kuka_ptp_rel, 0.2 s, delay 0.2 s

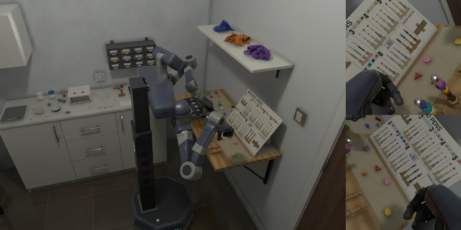R joints 91 63 -48 129 93 -101 -1, 320 -291 1066, 0 0 -100, 87 49 0, 13, tips 17 27 106, 18 66 108, 6 43 74, -10 40 66, -21 39 59. L joints 25 106 -86 129 68 -78 87, 344 7 1033, 0 -1 -100, -92 40 0, 12, tips 17 -28 107, 17 -66 108, 7 -44 74, -10 -40 66, -21 -39 60. Torso joints 579. Base. Camera -297 -1358 2062, 23 79 -57, 96 -28 0

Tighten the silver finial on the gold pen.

R: PTP_REL {A1 0.01, A2 -0.02, A3 -0.02, A4 -0.04, A5 -0.03, A6 0.00, A7 -0.05}
L: PTP_REL {A1 0.90, A2 -0.17, A3 0.23, A4 0.57, A5 -0.09, A6 -0.28, A7 0.67}
